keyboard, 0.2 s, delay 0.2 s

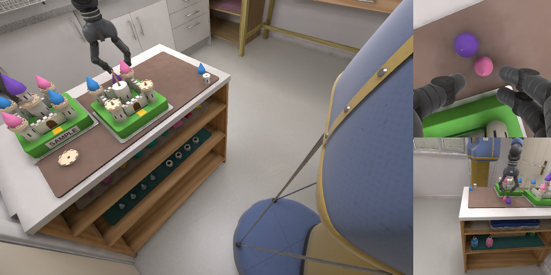R -399 404 704, 0 100 0, 91 0 41, 39, tips 0 -32 177, 15 30 178, -15 30 178. Camera 1305, -5 79 61, 100 6 0

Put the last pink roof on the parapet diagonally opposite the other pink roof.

> f1
